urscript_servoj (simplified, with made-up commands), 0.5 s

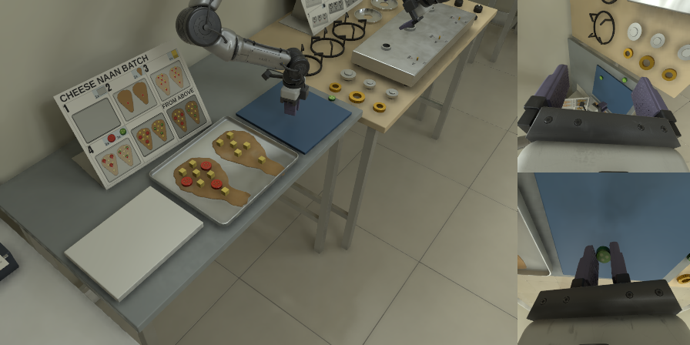R joints 28 38 -97 103 26 -64 41, 225 -163 69, 0 0 -100, -69 73 0, 20. L joints 11 64 -55 129 87 -84 -12, 156 247 292, -64 -31 -71, 64 30 -71, 94. Torso joints 686. Base. Camera 1310 -779 1065, -63 29 -72, 41 91 1
right: servoj([0.4884, 0.6713, -1.6982, 1.8039, 0.4494, -1.1250, 0.7181])
right: rq_move(200)
left: servoj([0.1868, 1.1253, -0.9664, 2.2577, 1.5245, -1.4703, -0.2096])
left: rq_move(0)
set_torso([0.686])
set_base([0.000, 0.000, 0.0000])

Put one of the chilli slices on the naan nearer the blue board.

right: servoj([0.5124, 0.8743, -1.6853, 1.7840, 0.5282, -0.9420, 0.6824])
right: rq_move(205)
left: servoj([0.1854, 1.1240, -0.9676, 2.2546, 1.5223, -1.4691, -0.2119])
set_torso([0.688])
